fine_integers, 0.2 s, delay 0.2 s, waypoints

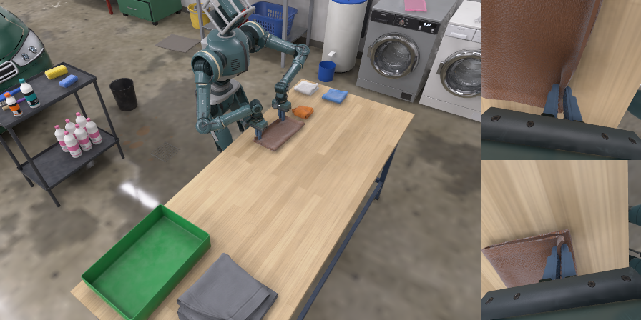R 367 -185 21, 8 0 -100, -99 6 -8, 4. L 385 38 20, 7 -2 -100, -100 7 -7, 10. Base. Camera 1259 -1468 1350, -45 56 -69, 80 59 -4
36715,-18478,2083,-21112,22494,-905,436,38469,3844,2038,-21154,22610,-956,1005,0,0,0

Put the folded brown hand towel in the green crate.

36710,-18479,2084,-21075,22485,-896,1336,38371,3867,1855,-21180,22588,-906,613,8,0,0
